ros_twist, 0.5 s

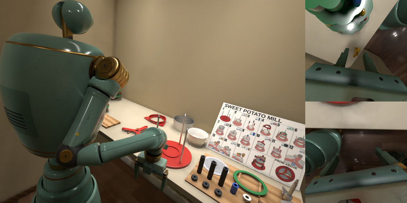R 60 -450 0, 0 0 -100, 0 -100 0, 110. L 393 350 137, 0 0 -100, -100 -6 0, 44. Base. Camera -387 -610 508, 87 37 -32, 42 -90 11

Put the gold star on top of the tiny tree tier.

right_twist: {linear: {x: 0.000, y: 0.000, z: 0.000}, angular: {x: 0.00, y: 0.00, z: 0.00}}
right_gripper: {position: 0.110}
left_twist: {linear: {x: -0.030, y: 0.073, z: -0.084}, angular: {x: 0.00, y: -0.01, z: -0.54}}
left_gripper: {position: 0.044}
cmd_vel: {linear: {x: 0.000, y: 0.000}, angular: {z: 0.000}}
